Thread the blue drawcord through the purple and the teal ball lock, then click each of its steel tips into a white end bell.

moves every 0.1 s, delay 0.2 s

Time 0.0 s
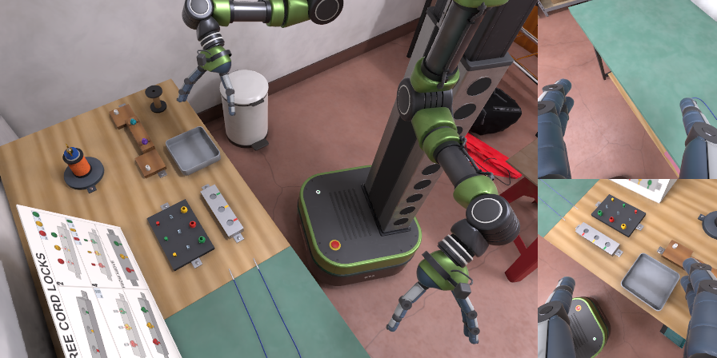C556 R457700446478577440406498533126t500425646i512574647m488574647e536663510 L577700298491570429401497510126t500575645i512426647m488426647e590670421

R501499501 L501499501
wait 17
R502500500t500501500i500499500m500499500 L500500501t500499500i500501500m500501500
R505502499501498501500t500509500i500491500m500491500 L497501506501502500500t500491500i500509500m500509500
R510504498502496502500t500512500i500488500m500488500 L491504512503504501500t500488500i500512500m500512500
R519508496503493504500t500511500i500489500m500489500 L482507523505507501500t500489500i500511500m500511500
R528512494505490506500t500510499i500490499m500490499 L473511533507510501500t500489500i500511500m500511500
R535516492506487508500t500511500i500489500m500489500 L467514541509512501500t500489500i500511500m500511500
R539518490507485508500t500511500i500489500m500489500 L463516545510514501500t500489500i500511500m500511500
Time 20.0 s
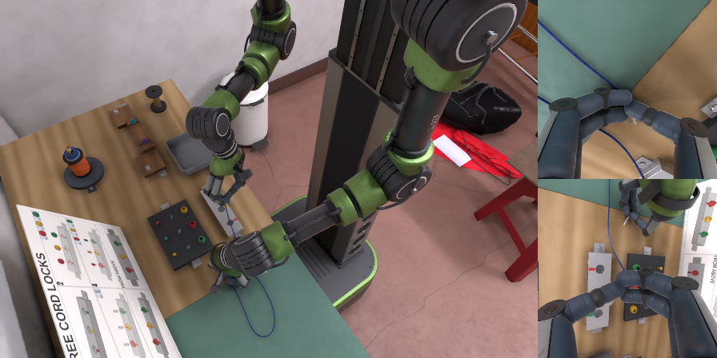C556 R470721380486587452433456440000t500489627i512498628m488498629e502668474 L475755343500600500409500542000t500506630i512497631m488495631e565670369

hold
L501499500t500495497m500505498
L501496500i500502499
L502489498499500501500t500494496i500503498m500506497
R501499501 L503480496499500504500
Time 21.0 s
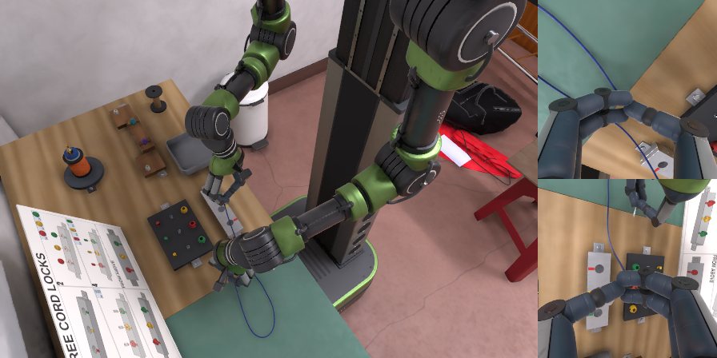C556 R470720380485586451432455441000t500489627i512498628m488498629e503668475 L477742340490599497410493542000t500505629i512497629m488495631e573668373

R491480505494508500500 L509449479494500510500t500492495i500504498m500507496
R490479505493508500500 L510448474494500508500
R489478505493508500500 L511447471494500506500i500505497
R489478505493509500500 L511446468494500504500
R490479505493509500500 L511446467494499504500
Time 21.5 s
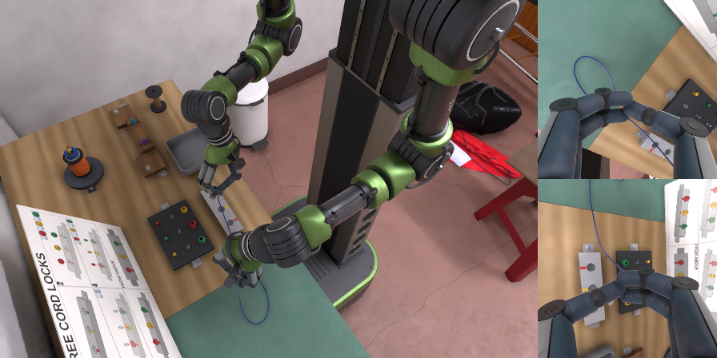C556 R466712381480581445427451453000t500489627i512498628m488498629e507666478 L481720330476597489412483543000t500505629i512497630m488495631e578667381

R490479505493509500500 L511445467494499504500
R488479504493508500500 L510447467494499504500
R484480504494508501500 L508450469494500503500
R478483503496508502500 L503456471494500503500
R470485501498508503500 L496463475495500503500
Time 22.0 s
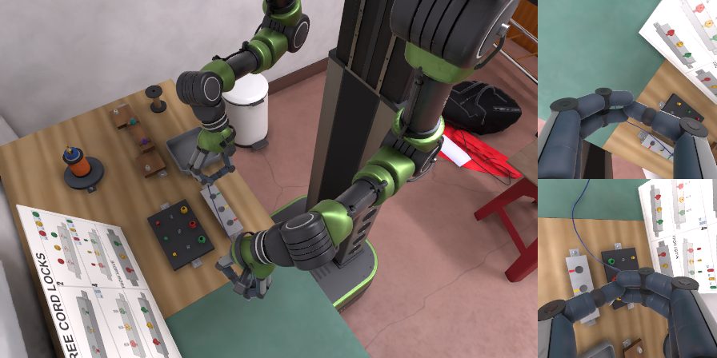C556 R460702383472576441421447469000t500489627i512498628m488498629e511665480 L485696315470593480412482545000t500504629i512497629m488495631e572667382

R464488500499508503500 L490469478495499504500t500494496i500502499m500506497
R460489500500508503500 L485474481496499504500t500496498i500501500m500504498
R459490500501508503500 L484477482496500504500
R460491500502508504500 L484478483496500504500i500501499
R465492501502507504500 L486481486497500503500
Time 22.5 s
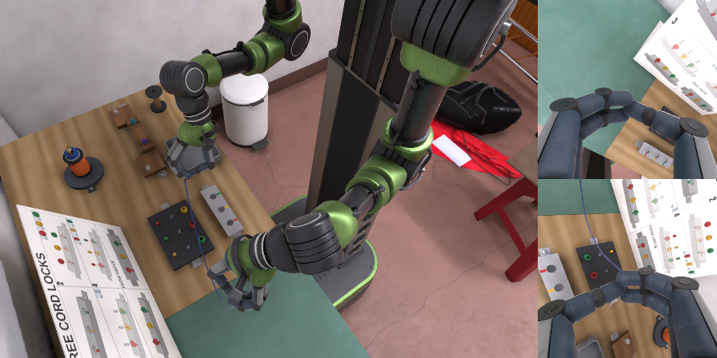C556 R446697383464574443420444478000t500489627i512498628m488498629e509667472 L481685307466591474413480545000t500505629i512497630m488495631e566669375

R473493501501506503500 L489485490498500502500
R483495501 L493490493498500502500
R491497501 L497494497i500502499
Lt500495497
Lm500505498
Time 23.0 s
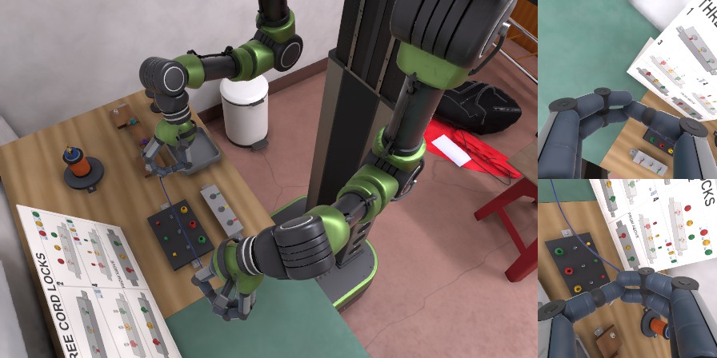C556 R434695383457573447421441482000t500489627i512498628m488498629e505669466 L476679302463589472414479546000t500505630i512496630m488495631e562670370

hold
Lm500505497
R501500500 Li500503498
hold
hold
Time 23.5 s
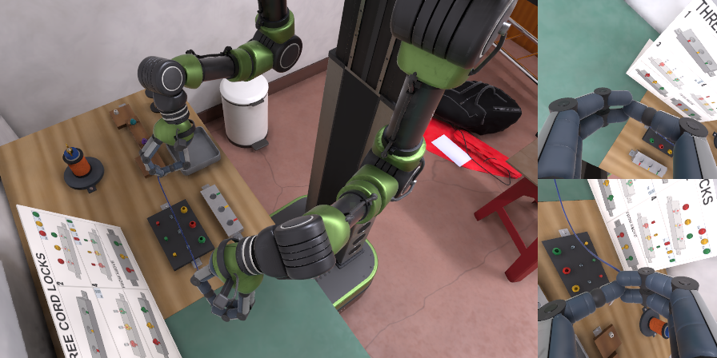C556 R434695383457573447421441483000t500489627i512498628m488498629e505669465 L476679302463588471414479546000t500505630i512496630m488495631e562670370

hold
hold
hold
hold
hold
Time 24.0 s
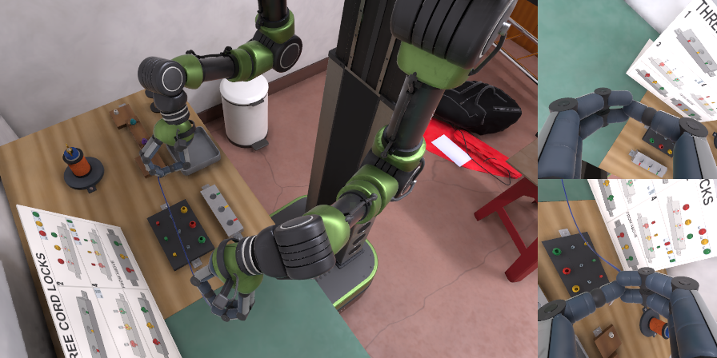C556 R434695383457573447421441483000t500489627i512498628m488498629e505669466 L476679302463588471414479546000t500505630i512497630m488495631e562670370

hold
hold
hold
hold
hold
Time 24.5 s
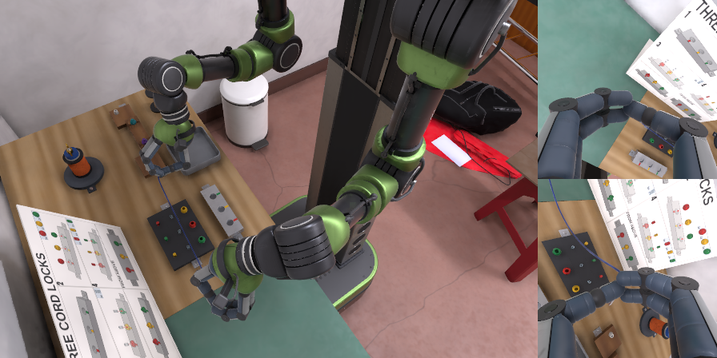C556 R434695383457573447421441483000t500489627i512498628m488498629e505669466 L476679302463588471414479546000t500505630i512497630m488495631e562670370

hold
hold
hold
hold
hold
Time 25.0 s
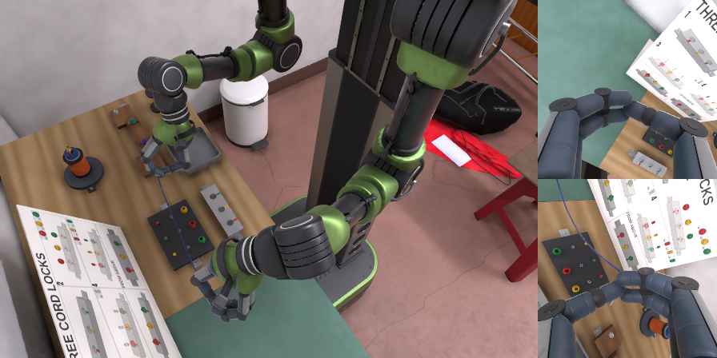C556 R434695383457573447421441483000t500489627i512498628m488498629e505669466 L476679302463588471414479546000t500505630i512497630m488495631e562670370

hold
hold
hold
hold
hold
